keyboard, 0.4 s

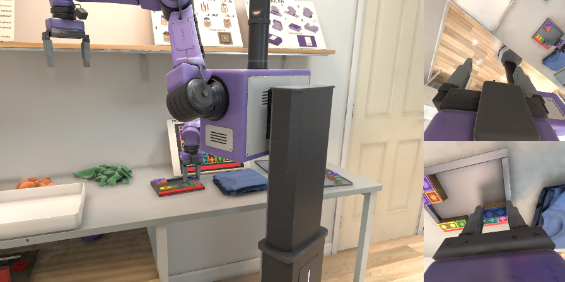R -90 485 1306, 0 100 0, 91 0 41, 50. L -429 -13 948, 0 100 0, 72 0 69, 94. Base. Camera 526, 0 23 97, 100 0 0

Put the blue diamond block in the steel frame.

R> d1 f8 s1 x7
